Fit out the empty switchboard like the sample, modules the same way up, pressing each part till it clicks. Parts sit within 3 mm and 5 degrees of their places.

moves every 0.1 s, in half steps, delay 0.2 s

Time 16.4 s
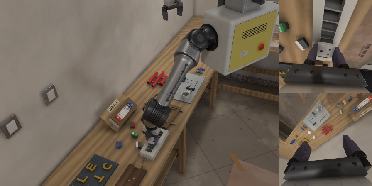C537 R539646625500600500414500450094e613610657 L496785507500600500588500453044e505680450

hold
L500500500
hold
L500502500
L500508500
L500516500
L500520500
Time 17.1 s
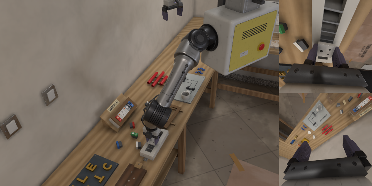C537 R539646626500600500414500450094e613610657 L496786507500600500588500453044e506681451

L500520500
L500516500
L500520500
L500524500
L500528500
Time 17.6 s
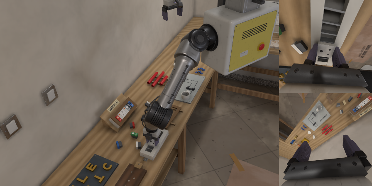C537 R539646625500600500414500450094e613610657 L496789507500600500588500453044e507684452

L500528500
hold
L500518500
L500510500
L500502500
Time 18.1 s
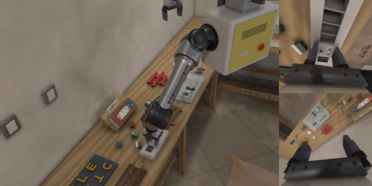C537 R538646625500600500414500450094e613610657 L496790507500600500588500453044e507685452

L500498500
L500496500
hold
hold
L500496500502500500512
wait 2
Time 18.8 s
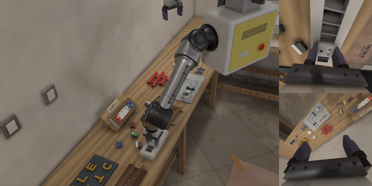C537 R539646626500600500414500450094e613610657 L496790507500600500588500453044e507684451

hold
hold
hold
L498498500
L492488508496506504500e486492505
L487476517494516508500
